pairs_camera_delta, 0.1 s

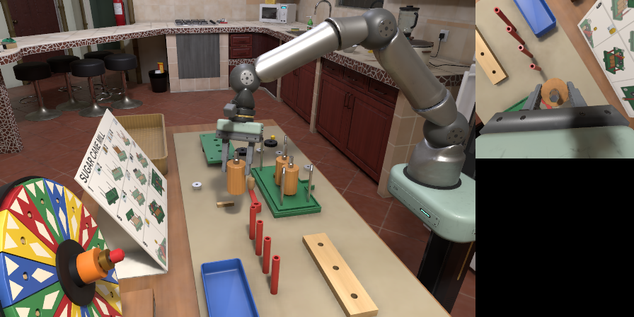R -4 26 885, -10 99 12, -97 -12 22, 49. Base. Camera 592, 1 -90 -45

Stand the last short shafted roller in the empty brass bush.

position x=+29 y=-44 z=+30 rotation rx=+0.0 ry=-5.1 rz=-3.1 grip=-10
